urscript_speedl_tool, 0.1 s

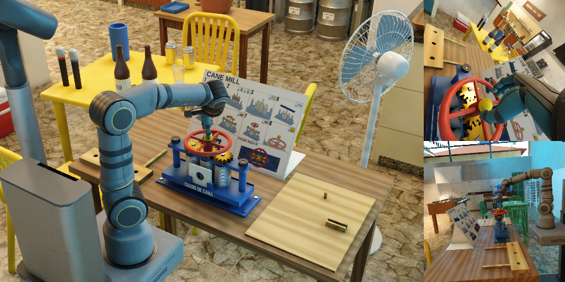R -18 764 1306, 1 100 5, -13 -5 99, 42, tips 13 12 104, 18 66 105, 3 67 105. Base. Camera 985, 0 52 85, 100 0 0

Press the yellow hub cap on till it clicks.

speedl(in_tool([-0.002, 0.000, -0.013, -0.58, 0.21, 0.03]), a=5)
rq_move(122)
set_thumb([0.000, 0.000, 0.000])
set_index([0.000, 0.000, 0.000])
set_middle([0.000, 0.000, 0.000])
set_base([0.000, 0.000, 0.00])
